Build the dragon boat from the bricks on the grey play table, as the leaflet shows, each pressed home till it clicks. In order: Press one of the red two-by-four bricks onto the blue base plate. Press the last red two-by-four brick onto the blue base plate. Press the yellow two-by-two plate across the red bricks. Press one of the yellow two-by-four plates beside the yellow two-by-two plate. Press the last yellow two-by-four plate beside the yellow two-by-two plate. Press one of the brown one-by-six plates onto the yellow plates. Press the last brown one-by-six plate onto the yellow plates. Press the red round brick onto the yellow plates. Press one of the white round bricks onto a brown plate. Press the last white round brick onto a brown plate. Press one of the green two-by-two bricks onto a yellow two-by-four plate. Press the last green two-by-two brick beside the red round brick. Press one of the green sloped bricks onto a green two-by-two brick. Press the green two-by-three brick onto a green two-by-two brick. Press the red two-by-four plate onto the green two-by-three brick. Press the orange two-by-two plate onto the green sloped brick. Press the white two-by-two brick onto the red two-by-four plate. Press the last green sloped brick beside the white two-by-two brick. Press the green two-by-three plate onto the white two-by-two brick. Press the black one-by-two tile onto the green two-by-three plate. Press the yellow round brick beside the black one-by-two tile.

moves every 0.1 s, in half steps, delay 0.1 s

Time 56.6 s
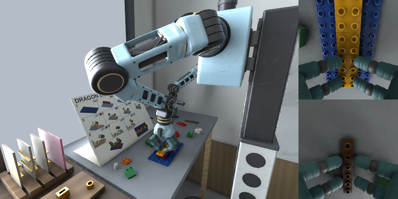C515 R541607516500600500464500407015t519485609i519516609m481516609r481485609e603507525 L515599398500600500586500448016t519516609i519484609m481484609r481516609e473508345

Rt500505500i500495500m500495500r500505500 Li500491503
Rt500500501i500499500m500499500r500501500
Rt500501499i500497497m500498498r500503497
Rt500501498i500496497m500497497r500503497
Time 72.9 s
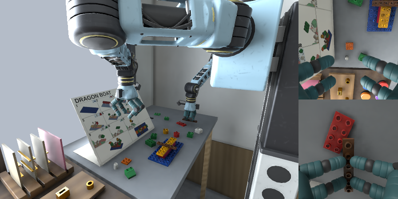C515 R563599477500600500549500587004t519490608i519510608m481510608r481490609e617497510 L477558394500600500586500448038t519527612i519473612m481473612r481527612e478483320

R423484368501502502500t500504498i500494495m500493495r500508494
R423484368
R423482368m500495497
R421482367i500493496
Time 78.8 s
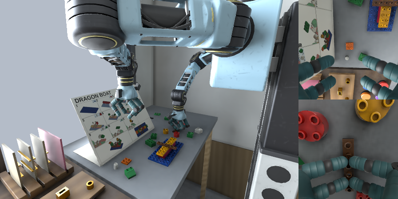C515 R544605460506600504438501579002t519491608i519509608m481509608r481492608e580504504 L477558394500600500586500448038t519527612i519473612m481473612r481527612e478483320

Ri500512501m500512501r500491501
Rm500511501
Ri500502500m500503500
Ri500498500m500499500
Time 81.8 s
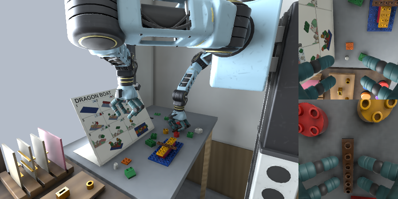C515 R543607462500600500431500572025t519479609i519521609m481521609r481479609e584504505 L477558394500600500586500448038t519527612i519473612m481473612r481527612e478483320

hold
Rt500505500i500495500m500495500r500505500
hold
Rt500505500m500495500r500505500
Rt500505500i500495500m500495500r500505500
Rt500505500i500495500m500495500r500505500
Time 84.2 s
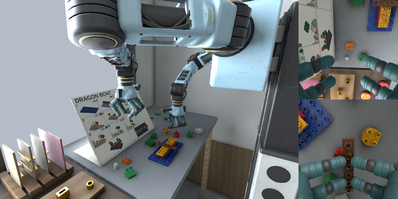C515 R535594443500600500473500596005t519490608i519511608m481511608r481490608e574506500 L477558394500600500586500448038t519527612i519473612m481473612r481527612e478483320

R447486358498608501500
R454492375498592501500
R467502406500570503500
R481508442500544503500
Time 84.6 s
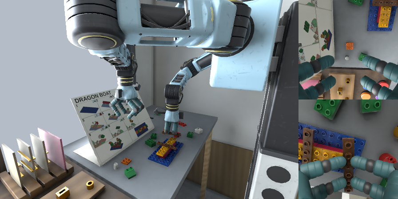C515 R526592419501600500533499594005t519490608i519511608m481511609r481490608e561517484 L477558394500600500586500448038t519527612i519473612m481473612r481527612e478483320

R491508474
hold
hold
R503500500
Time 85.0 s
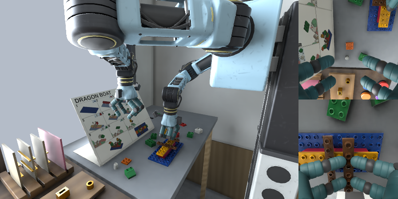C515 R523593412500600500551500586005t519490608i519511608m481511609r481489608e558520477 L477558394500600500586500448038t519527612i519473612m481473612r481527612e478483320

hold
R503502500500500500500
R502508499502502499500
R503516498503502498500
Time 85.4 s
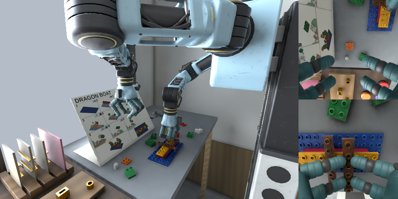C515 R523593412500600500551500586005t519490608i519511609m481511609r481489608e558520477 L477558394500600500586500448038t519527612i519473612m481473612r481527612e478483320

R503518498
R503518500503500498500
R503516500
R503514500
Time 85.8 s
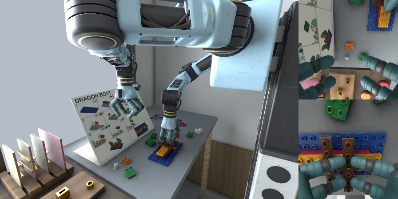C515 R523596411501600502551498586005t519490608i519511609m481511609r481489608e558521475 L477558394500600500586500448038t519527612i519473612m481473612r481527612e478483320

R503512500
R503512500
R503514500
R501512502
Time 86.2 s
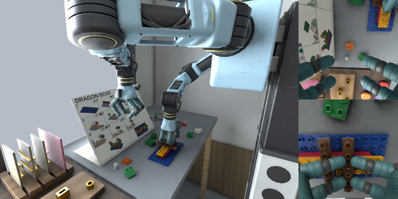C515 R523598411502600502551497586005t519490608i519511609m481511609r481489608e558522474 L477558394500600500586500448038t519527612i519473612m481473612r481527612e478483320

hold
hold
R503504500
R503500500
hold
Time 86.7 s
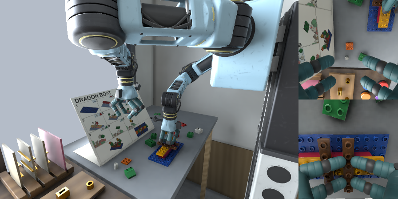C515 R523598411502600502551497586005t519490608i519511608m481511608r481489608e558522474 L477558394500600500586500448038t519527612i519473612m481473612r481527612e478483320

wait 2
Rt500502499i500496498m500496498r500503499 Lt500501501i500499501m500499501r500501501
Rt500500499i500500499m500500499r500500499
Rt500498500i500502500m500502500r500498500
Rt500495500i500505500m500505500r500495500
Rt500492501i500507501m500508501r500493501
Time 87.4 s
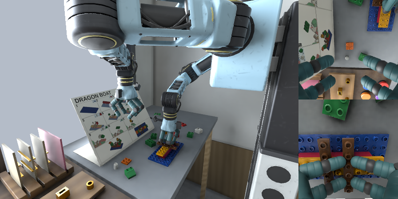C515 R523598411502600502551497586006t519489608i519511608m481511608r481489608e558522474 L477558394500600500586500448040t519528613i519472613m481472612r481528613e478483320

Rr500494501
Rr500496501
Ri500502500r500497500
R501498502r500498500
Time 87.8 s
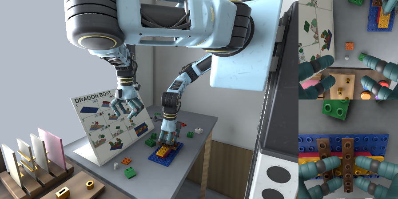C515 R523598411502600502551497586020t519481609i519518609m481519609r481483609e558522474 L477558394500600500586500448040t519528613i519472613m481472613r481528613e478483320

R501494502i500501500
R501488502
R503480500
R504472505
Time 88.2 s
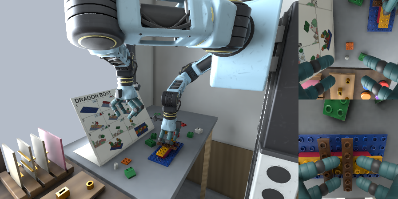C515 R523598412502600502551497586021t519481609i519519609m481519609r481481609e558522475 L477558394500600500586500448040t519528613i519472613m481472613r481528613e478483320

R504466512500496500500
R504468539498492501500 L510504507500502500500
R504478578497486500500 L522512516500504500500
R505488617499482498500 L543526533500510500500
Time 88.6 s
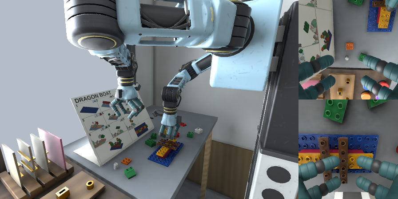C515 R523592415501600502549498587022t519481609i519519609m481519609r481481609e558519478 L477558394500600500585500448040t519528613i519472613m481472613r481528613e478483320

R504494640499480498500 L567540553500514500500
R503498651500478500500 L586552569500518500500
R498502652500476500500 L599560576500522500500
R494504652500474500500 L604564580501524502500
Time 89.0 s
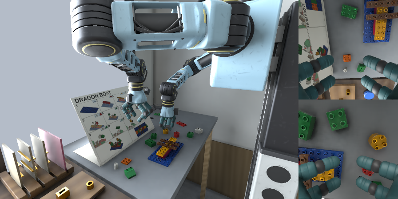C515 R523591438501600501538499592022t519481609i519519609m481519609r481481609e567513492 L488565403500600499581499441040t519528613i519472613m481472613r481528613e475486330

R487506653500474500500 L607566581503524500500
R484506652498474501500 L608568582503524500500
R481508652500474503500 L607568583502524499500e525550627
R477508650501474502500 L607568583502524499500e537548626
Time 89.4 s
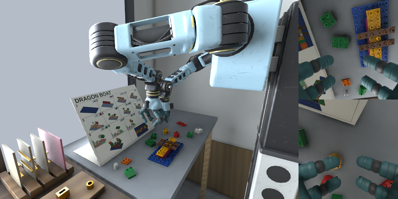C515 R521593464501600500523500597022t519481609i519519609m481519609r481481609e578507502 L505577417500600499572500430040t519528613i519472613m481472613r481528613e475493350

R467508647501474502500 L607566583503524500500e549552620
R445506629501478502500 L604564580503522500500e559554610
R416506600501482502500 L601562575503522500500
R411508564501486502500 L586558564503520500500
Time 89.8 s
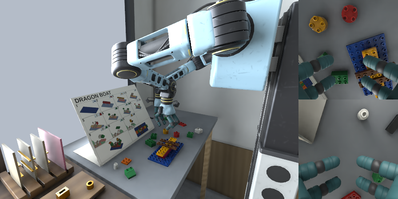C515 R516594486500600500511500599022t519481609i519519609m481519609r481481609e581505504 L521587430500600499563499422040t519528613i519472613m481472613r481528613e482502372

R426514534 L563550546504514499500
R454516511 L537538528504508499500
R477510499
R492504496 L507508503
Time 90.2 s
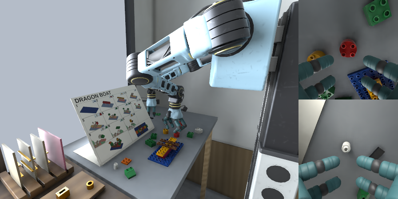C515 R502597495500600499505501600022t519481609i519519609m481519609r481481609e571507498 L533596440500600500555500417040t519528613i519472613m481472613r481528613e492509383

hold
hold
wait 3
R499496496 L499498496
hold
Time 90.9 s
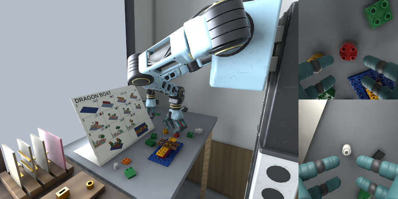C515 R502597494500600500505500600022t519481609i519519609m481519609r481481609e570508497 L533597440500600500555500417040t519528613i519472613m481472613r481528613e492510384

hold
R499498496
L500500497
hold
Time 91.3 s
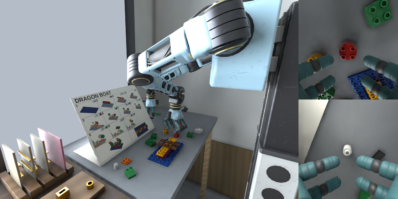C515 R501597494500600500505500600022t519481609i519519609m481519609r481481609e570508497 L533597440500600500555500417040t519528613i519472613m481472613r481528613e492510383

hold
L500520497
L500540497498502501500
L500550497
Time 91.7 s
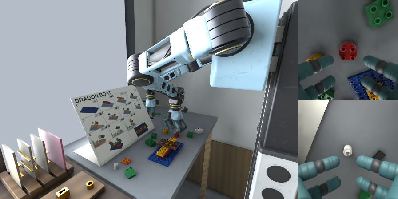C515 R501597494500600500505500600022t519481609i519519609m481519609r481481609e570508497 L533599440500600500555500417040t519528613i519472613m481472613r481528613e492510383

L500544497
L499528498
L500512497502500499500
hold
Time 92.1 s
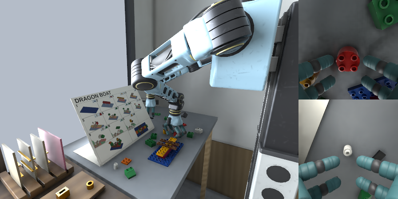C515 R501597494500600500505500600022t519481609i519519609m481519609r481481609e570508497 L533605440500600499554500416040t519528613i519472613m481472613r481528613e495514384

hold
hold
Lt500491496i500508496m500508496r500492496
hold
Lt500492497i500508497m500508497r500492497
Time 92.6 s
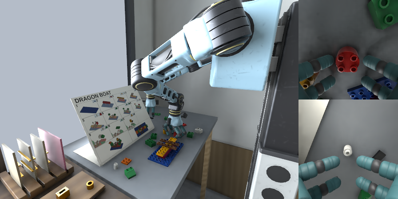C515 R501597494500600500505500600022t519481609i519519609m481519609r481481609e570508497 L533606439500600500554500416040t519528613i519472613m481472613r481528613e495514384

Lt500499499i500498500m500498500r500502500
Lt500495497i500506497m500504498r500496498
Lt500490493i500514491m500511493r500489493
Lt500487491i500520487m500517488r500483488
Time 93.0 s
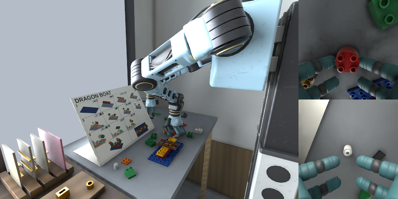C515 R501597494500600500505500600022t519481609i519519609m481519609r481481609e570508497 L533606440500600500555500416029t518521609i519476611m481478610r481522610e495514384

Lt500489493i500518488m500513491r500487491
L502498499t500486494i500518486m500507495r500493495
L502494499t500488495i500516488m500499501r500500501
L500482497t500490496i500514490m500496503r500504503
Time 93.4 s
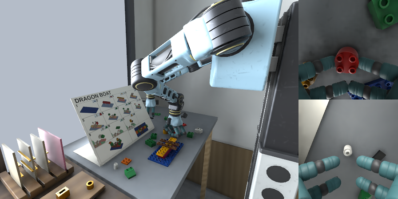C515 R501597494500600500505500600022t519481609i519519609m481519609r481481609e570508497 L533606440500600500554500416025t519518607i519477610m481493601r481507601e495514384

L500464497t500492497i500513492m500494504r500506504
L501448477500494500500t500494498i500511494m500493504r500507504
L503436446500486500500t500495498i500509494m500494503r500506503
L496442409500476500500t500495498i500509495
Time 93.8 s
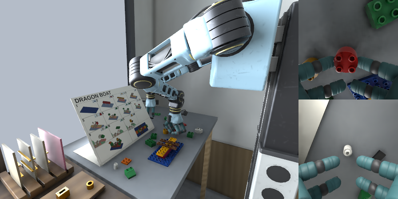C515 R501597494500600500505500600022t519481609i519519609m481519609r481481609e570508497 L533601439500600500555500416025t519518609i519476610m481488604r481512604e493512383

L482458380500468500500i500508495
L460476366498462501500t500494497i500511494m500501500r500500499
L439486364497460500500t500493496i500513493m500502499r500498499
L424488370497460500500t500492496
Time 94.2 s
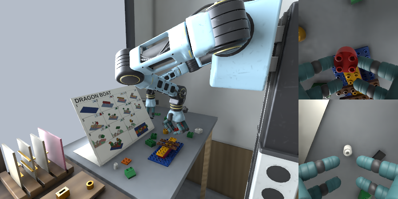C515 R501597494500600500505500600022t519481609i519519609m481519609r481481609e570508497 L531593422500600501568501426026t519518610i519476610m481485606r481516606e483506370

L418490379497462500500i500512494r500498499
L428496397497466500500i500511494
L447506423497474500500t500493496r500501500
L467510450498484501500t500494497i500510495m500499501
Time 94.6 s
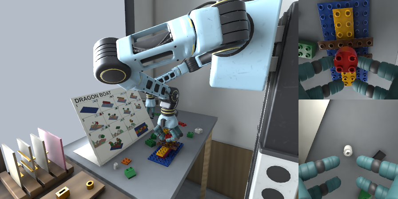C515 R501597494500600500505500600022t519481609i519519609m481519609r481481609e570508497 L518591402500600501582500443025t519518609i519476610m481486605r481514605e476501348

Lr500502501
Li500509495m500498501
Li500510495m500499500
hold
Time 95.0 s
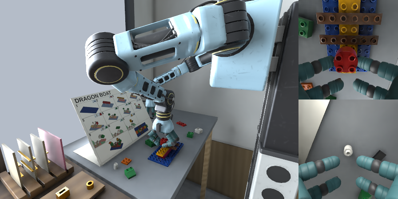C515 R501597494500600500505500600022t519481609i519519609m481519609r481481609e570508497 L513592396500600500586500449026t519518610i519476610m481485606r481515605e476501340

Li500511494m500501499r500499499
Lt500493496
hold
Lr500499500
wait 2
R503510498t500497500i500503500m500503500r500497500 L504504495
R503520498 L506510491500502500500
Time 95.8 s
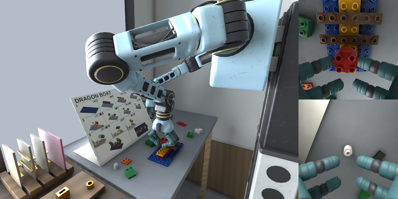C515 R501597494500600500505500600022t519481609i519519609m481519609r481481609e570508497 L513592396500600500586500449026t519517609i519476610m481486605r481514605e476501340

R503528498 L505512489
R500530497 L503514493
R500532497 L500516497
R502532499 L502518499
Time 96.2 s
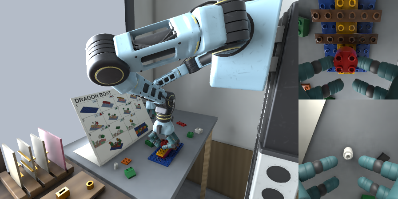C515 R501601494500600500505500600027t519478609i519522609m481522609r481478609e569510495 L514594394500600500586500448026t519517609i519476610m481486605r481514605e476501340

R502524499 L503514500
L504508502
L503504500
R503500498 L503504500
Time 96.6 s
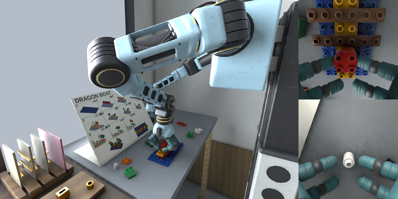C515 R501605494500600500505500600028t519478609i519522609m481522609r481478609e568512493 L514597395500600500585500448026t519517609i519476610m481486605r481514605e476503341

L502508499
L502512499
L502516499
L502518499
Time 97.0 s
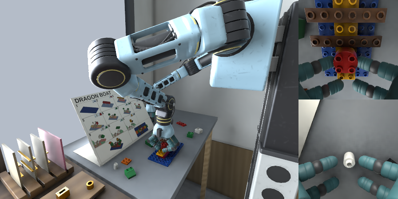C515 R501606493500600500505500600028t519478609i519522609m481522609r481478609e568512493 L514598395500600500585500448025t519517609i519476609m481486605r481514605e477503341

hold
hold
L502502499
L502496499
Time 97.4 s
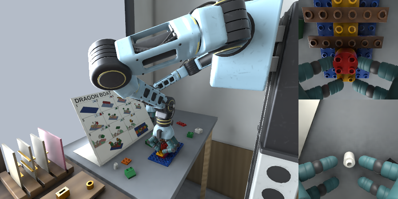C515 R501606493500600500505500600028t519478609i519522609m481522609r481478609e568512493 L514599395500600501585501448025t519517608i519476608m481486605r481514605e477504341

hold
L502498499
L502498499500500500500
hold
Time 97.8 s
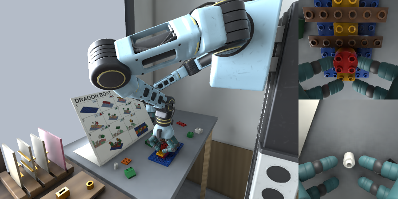C515 R501606493500600500505500600028t519478609i519522609m481522609r481478609e568512493 L514598395500600500585500448026t519517609i519475609m481486605r481514605e477504341

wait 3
R503498500
hold
hold
R503500500
hold
hold
R502498499 Lt500494497i500511496r500501501
hold
Rt500511500i500489500m500488500r500511500 Lt500497498i500505498r500501500
Rt500503499i500495498m500495498r500505498 Lt500500499i500500499r500500499
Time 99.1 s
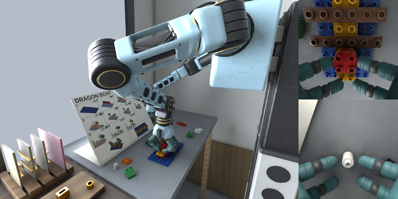C515 R501606494500600500505500600028t519478609i519522609m481522609r481478609e568512493 L514598395500600500585500448026t519517609i519475610m481486605r481514605e477504341

Rt500503500i500496500m500496500r500503500 Lt500502500i500499500m500498500r500502499
Rt500505500i500495500m500495500r500505500 Lt500504500i500498502m500496500r500504500
Rt500504501i500496501m500496501r500504501 Lt500509502i500490508m500490504r500509504
Rt500505500i500496500m500495500 Lt500511504i500486511m500489507r500510507
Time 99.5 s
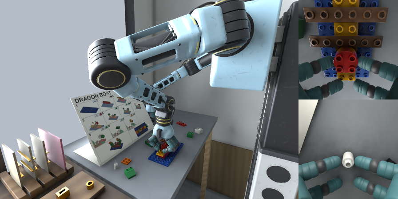C515 R501606494500600500505500600016t519484609i519516609m481516609r481484608e568512493 L514598395500600500585500448029t519520609i519474610m481484605r481516605e477504341

Rt500502499i500497498m500497498r500502499 Lt500507503i500490507m500490506r500509506
Rt500506495i500490493m500492494r500508494 Li500501499m500494504r500506504
Rt500510491i500485487m500487489r500513489 Li500508494r500504502
Rt500509493i500486489m500490492r500511492 Lm500498501
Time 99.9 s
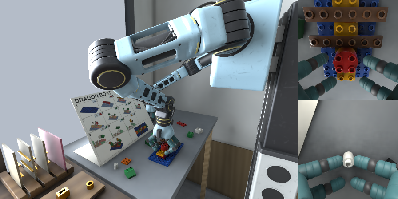C515 R501606494500600500505500600011t519487609i519514609m481510607r481489608e568512493 L514598395500600500585500448049t519528613i519464619m481474611r481526611e477504341

R502496499i500486490m500494496r500506496 L502498499
R502492499t500508496i500487492m500496499r500504499 L502496499
R504482502500498500500t500507496i500488493m500497499r500503499 L502490499
R507466510 L502480499
